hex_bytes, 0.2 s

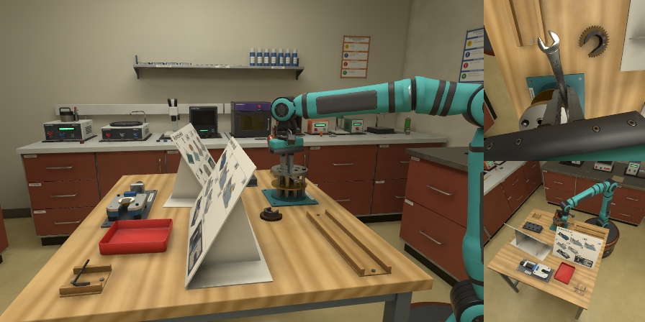R 161 279 1001, 6 100 2, -96 6 -28, 12. Base. Camera 1262, 0 23 97, 100 0 0

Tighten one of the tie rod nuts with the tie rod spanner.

7FD8197FF81380788EFFD800800800
